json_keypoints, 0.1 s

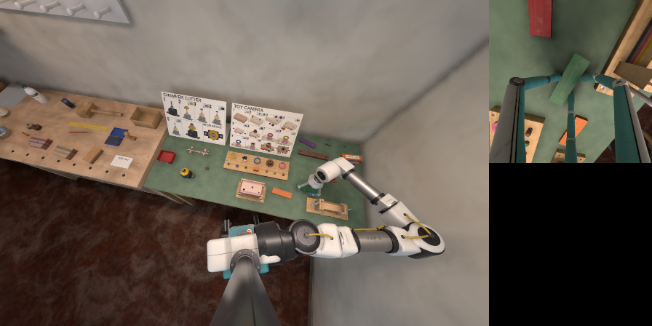R 278 -428 871, 0 0 -100, -86 50 0, 43, tips 0 -29 199, 23 15 199, -23 15 199. Base. Head -8 66. Camera 61 -19 1862, 41 -5 -91, -13 -99 -1
{"arm": {"points": [278.0, -428.1, 991.1, 305.1, -444.3, 871.1, 250.5, -412.4, 871.2], "thumb": [0.0, -28.9, 199.1], "index": [22.7, 14.9, 198.8], "middle": [-23.4, 15.1, 198.7]}, "base": [0.0, 0.0, 0.000], "head": [-0.134, 1.145]}

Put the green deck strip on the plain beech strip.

{"arm": {"points": [277.2, -428.0, 995.9, 297.2, -440.2, 875.8, 256.2, -416.3, 875.9], "thumb": [0.0, -20.9, 197.5], "index": [17.4, 7.9, 196.9], "middle": [-17.3, 8.1, 197.0]}, "base": [0.0, -0.1, 0.000]}
